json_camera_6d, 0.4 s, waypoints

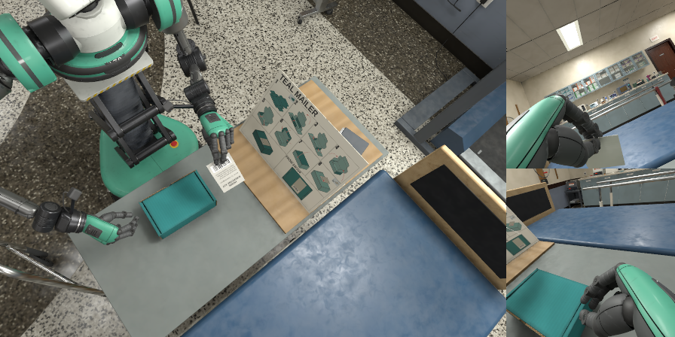R -370 151 985, 41 -18 89, 70 69 -18, 6, tips 15 36 124, 24 57 126, 6 57 125, -10 40 66, -22 39 59. L -100 -25 938, 16 94 30, -48 -20 86, 0, tips 15 -40 124, 24 -49 125, 7 -53 125, -10 -43 56, -22 -42 51. Base. Camera 1141, 12 -37 -92
{"right": {"position": [-0.370, 0.151, 0.985], "rotation": [0.583, -0.699, -0.414, 0.700, 0.691, -0.181], "gripper": 0.006, "thumb": [0.015, 0.036, 0.124], "index": [0.024, 0.057, 0.126], "middle": [0.006, 0.057, 0.125], "ring": [-0.010, 0.040, 0.066], "little": [-0.022, 0.039, 0.059]}, "left": {"position": [-0.100, -0.025, 0.938], "rotation": [-0.864, 0.282, -0.416, -0.476, -0.195, 0.857], "gripper": 0.000, "thumb": [0.015, -0.040, 0.124], "index": [0.024, -0.049, 0.125], "middle": [0.007, -0.053, 0.125], "ring": [-0.010, -0.043, 0.056], "little": [-0.022, -0.042, 0.051]}, "base": [0.000, 0.000, 0.000]}

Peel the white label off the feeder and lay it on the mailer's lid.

{"right": {"position": [-0.369, 0.151, 0.985], "rotation": [0.583, -0.699, -0.414, 0.700, 0.691, -0.181], "gripper": 0.006, "thumb": [0.015, 0.036, 0.124], "index": [0.024, 0.057, 0.126], "middle": [0.006, 0.057, 0.125], "ring": [-0.010, 0.040, 0.066], "little": [-0.021, 0.039, 0.059]}, "left": {"position": [-0.212, 0.040, 0.964], "rotation": [-0.883, 0.243, -0.402, -0.453, -0.210, 0.866], "gripper": 0.000, "thumb": [0.016, -0.049, 0.121], "index": [0.021, -0.043, 0.122], "middle": [0.006, -0.051, 0.123], "ring": [-0.010, -0.043, 0.056], "little": [-0.021, -0.041, 0.052]}, "base": [0.000, 0.000, 0.000]}
